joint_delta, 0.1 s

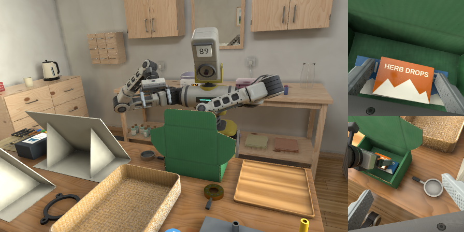R joints 82 56 -25 133 -84 103 41, 355 -185 247, 60 37 -71, 53 -85 0, 110. L joints 117 19 -113 109 -103 65 89, 479 25 49, 53 -5 -85, -9 -100 0, 97. Torso joints 221. Base. Camera 1303 232 559, -88 -31 -35, -31 95 -6

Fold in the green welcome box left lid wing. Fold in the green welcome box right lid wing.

R493503457440505453380460 L551525524506565510440500 T501 B500500500
